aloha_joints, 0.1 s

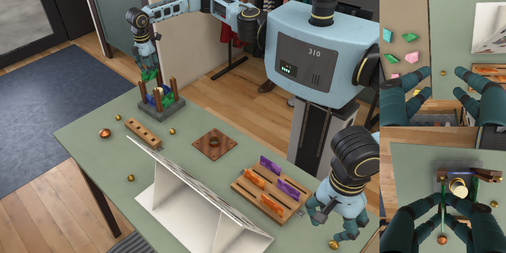R joints 83 109 -81 101 -88 92 78, 307 -575 177, 0 0 -100, -7 100 0, 0, tips 19 -7 131, 19 8 131, -19 7 130, -19 -8 130. L joints 99 63 -85 97 -84 103 -55, 476 322 252, 0 0 -100, 0 -100 0, 34, tips 19 25 131, 19 -25 131, -19 -25 131, -19 25 131. Torso joints 727. Base. Camera 902 434 895, -45 -59 -67, -74 67 -10
[1.732, 1.108, -1.479, 1.701, -1.467, 1.796, -0.963, 0.30, 0.019, 0.025, 0.131, 0.019, -0.025, 0.131, -0.019, -0.025, 0.131, -0.019, 0.025, 0.131, 1.452, 1.902, -1.419, 1.762, -1.528, 1.603, 1.363, 0.00, 0.019, -0.007, 0.131, 0.019, 0.008, 0.131, -0.019, 0.007, 0.130, -0.019, -0.008, 0.130, 0.727, 0.000, 0.000, 0.000]

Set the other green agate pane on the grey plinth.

[1.732, 1.108, -1.479, 1.701, -1.467, 1.796, -0.963, 0.30, 0.019, 0.025, 0.131, 0.019, -0.025, 0.131, -0.019, -0.025, 0.131, -0.019, 0.025, 0.131, 1.399, 1.899, -1.521, 1.762, -1.540, 1.450, 1.363, 0.00, 0.020, 0.008, 0.123, 0.018, -0.017, 0.116, -0.020, -0.016, 0.117, -0.020, 0.015, 0.116, 0.727, 0.000, 0.000, 0.000]
